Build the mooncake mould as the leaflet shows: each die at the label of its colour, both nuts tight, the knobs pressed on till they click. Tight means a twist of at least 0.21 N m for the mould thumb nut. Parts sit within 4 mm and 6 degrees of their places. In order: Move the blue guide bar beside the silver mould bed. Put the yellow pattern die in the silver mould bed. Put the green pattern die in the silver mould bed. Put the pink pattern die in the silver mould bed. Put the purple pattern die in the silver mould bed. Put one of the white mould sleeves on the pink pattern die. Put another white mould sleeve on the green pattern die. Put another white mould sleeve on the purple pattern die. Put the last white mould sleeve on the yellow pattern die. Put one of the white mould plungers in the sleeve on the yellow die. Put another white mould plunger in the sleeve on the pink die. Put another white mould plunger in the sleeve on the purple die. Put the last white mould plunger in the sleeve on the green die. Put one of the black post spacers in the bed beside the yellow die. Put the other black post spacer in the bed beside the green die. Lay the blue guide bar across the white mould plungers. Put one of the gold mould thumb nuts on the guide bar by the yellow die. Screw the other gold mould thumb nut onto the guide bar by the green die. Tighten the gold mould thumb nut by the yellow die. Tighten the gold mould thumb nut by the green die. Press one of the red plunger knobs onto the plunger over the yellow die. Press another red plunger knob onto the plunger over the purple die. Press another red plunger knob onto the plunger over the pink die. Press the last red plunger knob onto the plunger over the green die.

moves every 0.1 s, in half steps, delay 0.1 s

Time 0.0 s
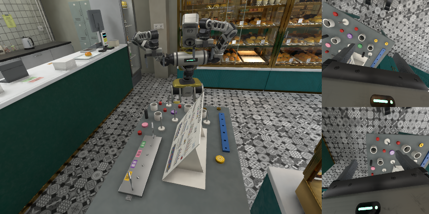C532 R484593541500600500600500503110e448552602 L566581531500600500600500503110e621543575

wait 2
R496500503500504500500
R488500504500508500500
R483500507498514500500
R477500510498520500500
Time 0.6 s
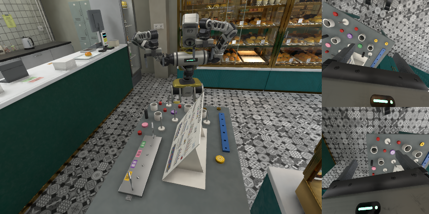C532 R483593542500600500600500500110e447553603 L566581531500600500600500503110e621543575

R470500513498524500500e492504526
R464500516498530500500e491504530
R462502518498536500500e487510532
R459506521498538500500e483514535
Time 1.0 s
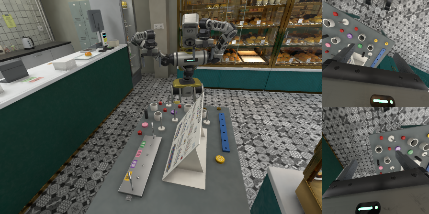C532 R476593545500600498598500481110e445554608 L566581531500600500600500503110e621543575

R457508525498542498500e482518537
R456510527497546496500e480524540
R456516529499548496500e480528538
R458520529501550496500e479532536
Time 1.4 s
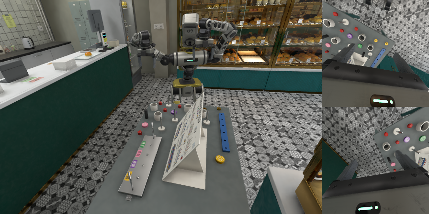C532 R467595550501600496587498451110e441559617 L566581531500600500600500503110e621543575

R462526530501550494500e479538534
R468530529503550491500
R474532526503552491500
R479536524505550491500e481546523
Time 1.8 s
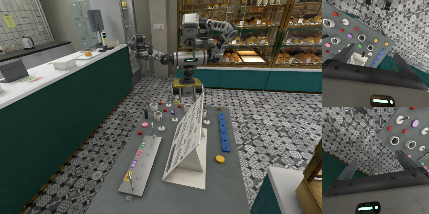C532 R458601557505600496558494418110e435569627 L566581531500600500600500503110e621543575

R487540520507548491500e480552513
R493542517507548491500e481554509
R500540514507546491500e483556507
R508538509509542492500e485552496
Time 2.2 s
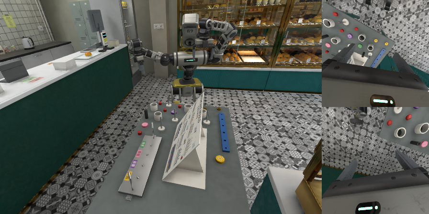C532 R455610562512599497523494403110e431581629 L566581531500600500600500503110e621543575

R513538504509540494500e488548486
R518536501510536496500e488546486
R522532498508534497500e491542481
R524528496508532499500e492538477
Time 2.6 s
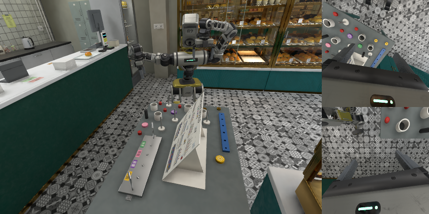C532 R459618562515599499493500400110e428591626 L566581531500600500600500503110e621543575

R525524494508530501500e494530473
R527522492507528503500e494526473
R525518492505526505500e495522470
R523512494505524505500e497514470
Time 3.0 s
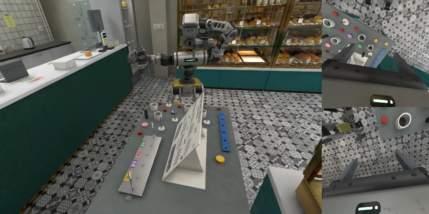C532 R465624561514599501471505405110e427597620 L566581531500600500600500503110e621543575

R523510494503522508500e499508470
R521508493503522508500e500506472
R517506493501520508500e502504473
R515504494499516508500
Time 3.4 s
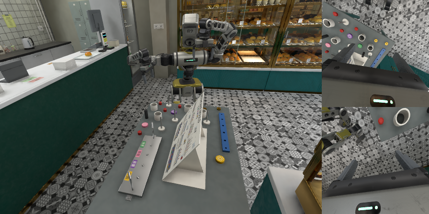C532 R469625560510600502456506410110e427599615 L566581531500600500600500503110e621543575

R514502496499514508500
R512502496499514506500
R510500496499512506500
R506500497499510506500e502494488
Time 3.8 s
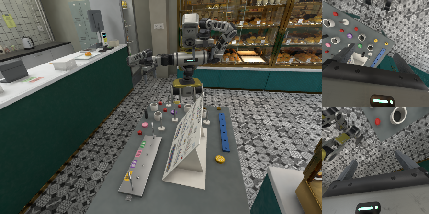C532 R472626558504600500445502416110e428599610 L566581531500600500600500503110e621543575

R504500497499506504500
R504500499500504502500
hold
hold
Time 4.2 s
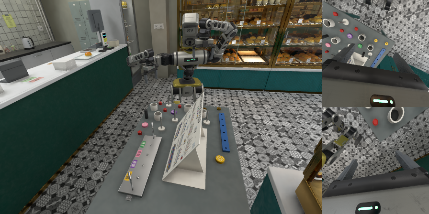C532 R473626558500600500440500420110e428598608 L566581531500600500600500503110e622542575

hold
hold
L499500496498500500500
L500502490496502503500
L499504482492502503500
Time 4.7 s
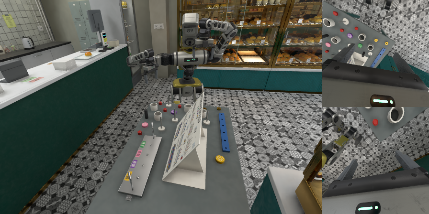C532 R473626558500600500440500420110e428598607 L566581530499600498600501503110e622543575

L500506474487502506500
L500506464483504507500
L499504456479506509500
L497504446475508510500e522514488
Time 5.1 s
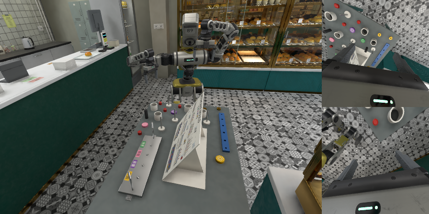C532 R473626558500600500440500420110e428598607 L566582522493599486600507499110e625544574

L498502439469508511500e526518488
L499498433465510512500e529518491
L499490429461512512500e531518491
L498482425458516513500e535520490
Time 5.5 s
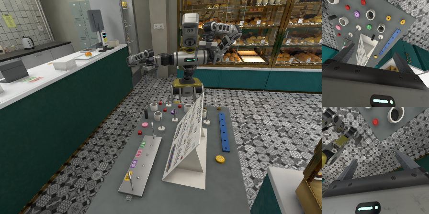C532 R473626558500600500440500420110e428598607 L566581508483591463598514489110e631548571

L500474423454518514500e539524492
L498466423448520515500e541526491
L496456428443522513500e541530493
L498444436439524512500e544532495
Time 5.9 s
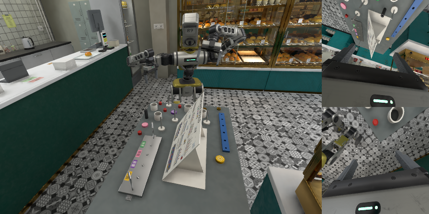C532 R473626558500600500440500420110e428598608 L565575493468572438594516471110e637552569

L500434447436526508500e544534497
L500424462432528507500e546534499
L499418480428528506500e547538501
L500414500425530502500
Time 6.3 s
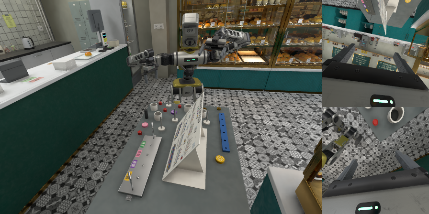C532 R473626558500600500440500420110e428598607 L565560483450533420585500447110e647559568

L505412519420532497500
L509414541418530491500
L512426563417530487500
L511440581416530481500
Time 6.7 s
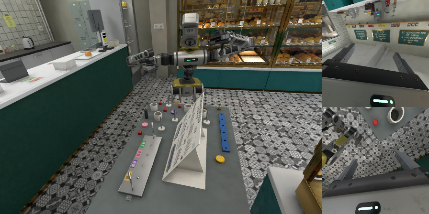C532 R473626558500600500440500420110e428598607 L567539491430483431568455441110e660570571

L510462598415530477500
L508486610416530471500e543540526
L509514616418528467500
L509542618421528462500e537540528
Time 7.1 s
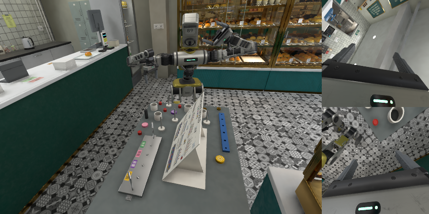C532 R473626558500600500440500420110e428598607 L569536515412467466543414473110e669579577

L511566616424528457500e536536533
L516590609427528451500e532534533
L524612597433528448500e528532534
L534628584438526445500e526528538
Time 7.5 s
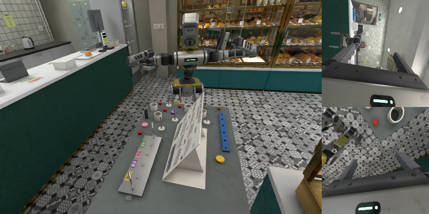C532 R473626558500600500440500420110e428598608 L572552536401487496512402515110e675585583

L546634570444524440500e524526539
L557638554452520439500e523524541
L568638542458518438500e519520540
L578632532463518435500e516518536
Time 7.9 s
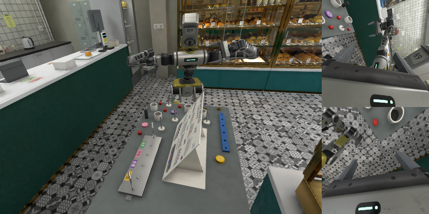C532 R473626558500600500440500420110e428598607 L585586552408538509473423558110e682592595

L589622524469516436500e514516536
L596610519476512437500e512512537
L602594514480510440500e509512533
L601580512487508441500
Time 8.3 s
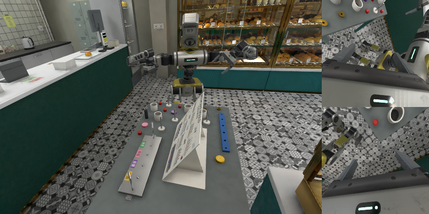C532 R473626558500600500440500420110e428598608 L603608556432574505452451573110e685595601

L599566512491504445500
L595550513494502450500
L590538516495502454500
L581530515498500460500
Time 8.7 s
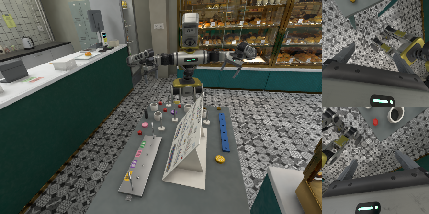C532 R473626558500600500440500420110e428599607 L625621559466594501441478577110e686597609

L569520513501498465500
L559514513501498469500
L549508512500498476500
L538504510501498482500
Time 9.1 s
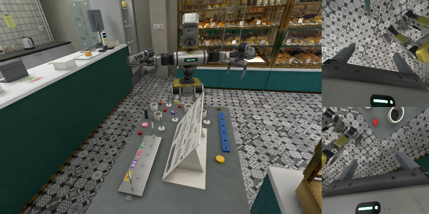C532 R473626558500600500440500420110e428598607 L640626562491600500436495577110e687597613

L526502508500500486500
L515502504501500492500
hold
hold
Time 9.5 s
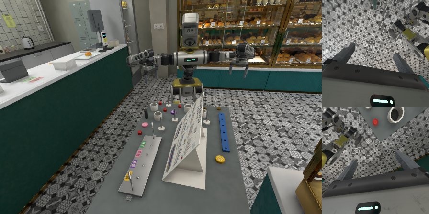C532 R473626558500600500440500420110e428598607 L646626563500600500436500577110e687598615

hold
B503500500
B512500501
B525500503
B539500504
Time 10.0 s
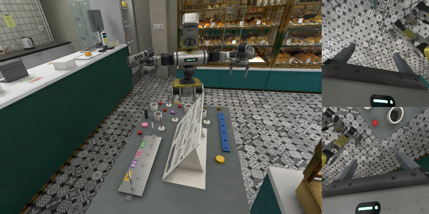C532 R473626555500600500441500420110e428598602 L646626560500600500435500576110e687598610

B549500505
B556500506
B559501507
B558501506
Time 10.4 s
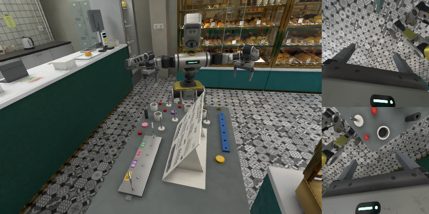C532 R475626531500600500442500419110e430598575 L648626539500600500434500575110e689598589

B554500506
B546500505
B535500504
B522500502
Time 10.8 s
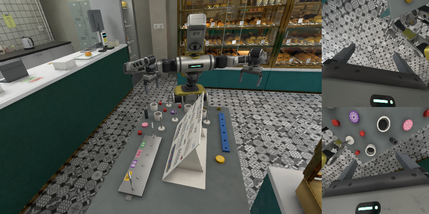C532 R478626506500600500443500418110e431599552 L650626517500600501433500574110e690598570

hold
hold
hold
hold
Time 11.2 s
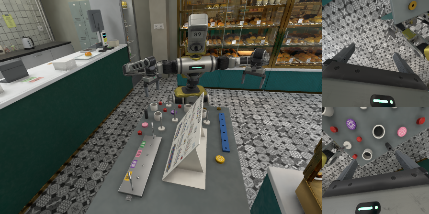C532 R478626503500600500443500418110e432598551 L650626515500600500433500574110e690598568

hold
hold
hold
R506496499500502500460
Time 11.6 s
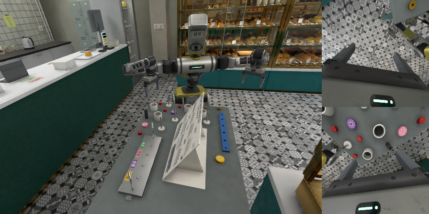C532 R478626503500600500443500418110e432598551 L650626515500600500433500574110e690598568

R516490496500504500460
R537490491500510500460
R559492487500516500500
R579496484500520500500
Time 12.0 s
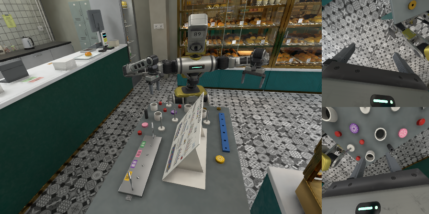C532 R486624501500600500437500422058e434599541 L650626514500600500433500574110e690598568

R594502480500524500500e541494406
R602506480500526500500e549476407
R604504479500528500500e556460415
R602506480500528498500e565460422
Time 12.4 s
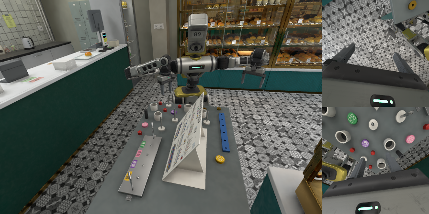C532 R508625496500600500424500436058e445594520 L650626514500600500433500574110e690598568

R602506480500528498500e571470425
R604506477500528498500
R604506477500528500500
R604506479500528500500
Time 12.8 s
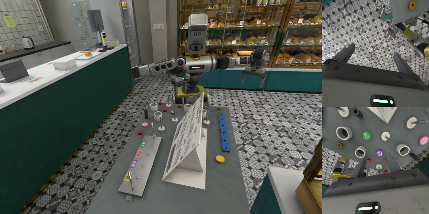C532 R528626492500600501413500451058e457590507 L650626514500600500433500574110e690598568

R604506479498528498500
R604510479498528498500
R602512478500528498500
R600518476500526498500
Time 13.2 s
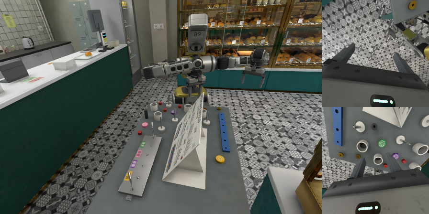C532 R554628487499600500404500473058e484587493 L651626514500600500433500574110e690598568

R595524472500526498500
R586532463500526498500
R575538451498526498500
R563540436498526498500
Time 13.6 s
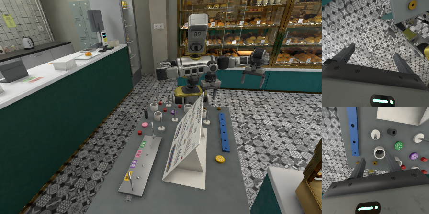C532 R571634480500600500400500490058e499588490 L651626514500600500433500574110e690598568

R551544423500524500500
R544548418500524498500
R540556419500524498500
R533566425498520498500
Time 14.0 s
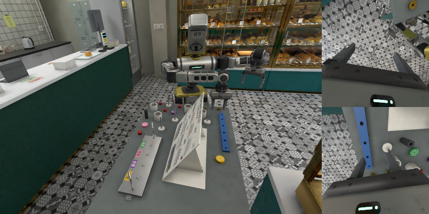C532 R584645462500600501401500512058e518594490 L650626514500600500433500574110e690598568

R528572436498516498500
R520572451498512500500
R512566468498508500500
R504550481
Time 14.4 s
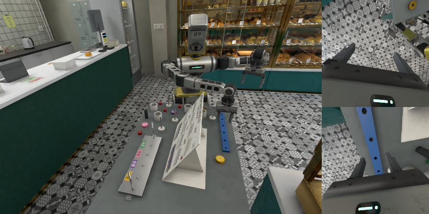C532 R589660452499600500402499522058e531602494 L651626514500600500433500574110e690598568

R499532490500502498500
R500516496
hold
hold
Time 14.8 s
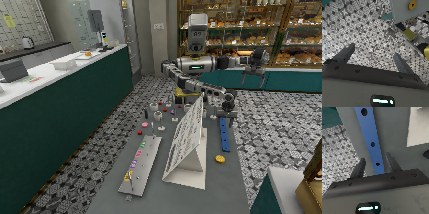C532 R589664450500600500403500522058e532604494 L650626514500600500433500574110e690598568

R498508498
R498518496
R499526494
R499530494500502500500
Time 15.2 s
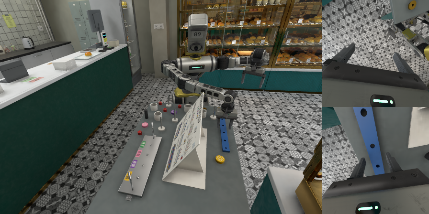C532 R589667450500600500403500523058e532605494 L650626514500600500433500574110e690598568

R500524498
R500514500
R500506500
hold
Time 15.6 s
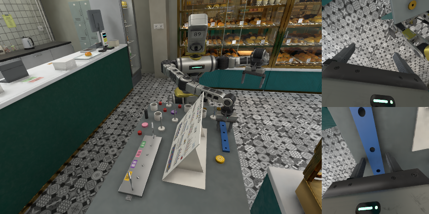C532 R589672449500600500403500523058e534608495 L650626514500600500433500574110e690598568

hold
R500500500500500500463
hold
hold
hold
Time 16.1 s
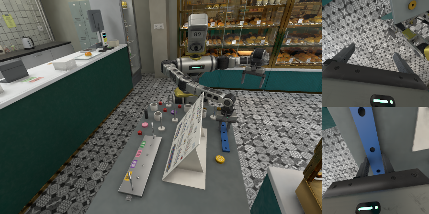C532 R589672449500600500403500523035e534608495 L651626514500600500433500574110e690598568

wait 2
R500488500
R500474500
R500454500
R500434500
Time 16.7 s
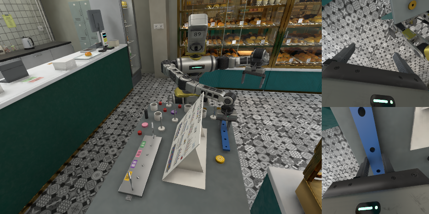C532 R589668449500600500403500523035e533607495 L651626514500600500433500574110e690598568

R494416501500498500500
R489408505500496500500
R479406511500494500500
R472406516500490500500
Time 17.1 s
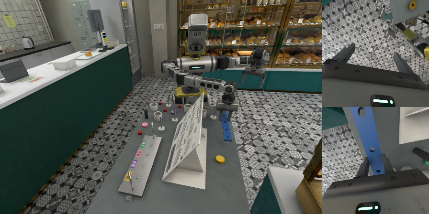C532 R587650450500600500402500521035e530598493 L651626514500600500433500574110e690598568

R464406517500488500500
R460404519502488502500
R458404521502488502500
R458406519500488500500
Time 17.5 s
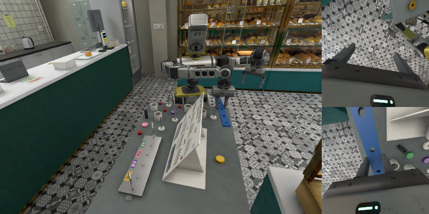C532 R578626455500600500401500511035e517584492 L651626514500600500433500574110e690598568

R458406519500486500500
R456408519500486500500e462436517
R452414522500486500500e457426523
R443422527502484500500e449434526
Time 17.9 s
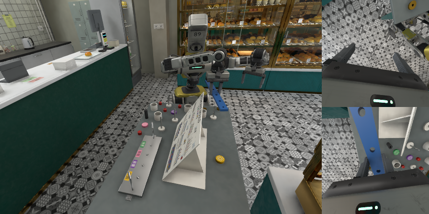C532 R569608459500600499400500502035e511575494 L651626514500600500433500574110e690598568

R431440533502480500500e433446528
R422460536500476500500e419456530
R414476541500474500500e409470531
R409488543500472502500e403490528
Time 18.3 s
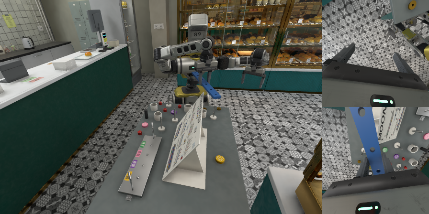C532 R554596466500600499401500485035e496562500 L651626514500600500433500574110e690598568

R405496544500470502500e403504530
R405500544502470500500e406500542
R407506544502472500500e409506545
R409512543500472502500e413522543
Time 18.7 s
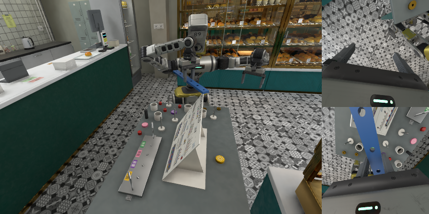C532 R530596478501600500408500461035e469562511 L650626514500600500433500574110e690598568

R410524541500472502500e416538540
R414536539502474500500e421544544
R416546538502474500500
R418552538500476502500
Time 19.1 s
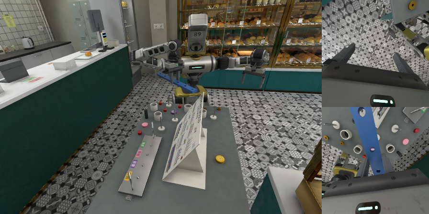C532 R511604487501600500418500442035e451571521 L650626514500600500433500574110e690598568

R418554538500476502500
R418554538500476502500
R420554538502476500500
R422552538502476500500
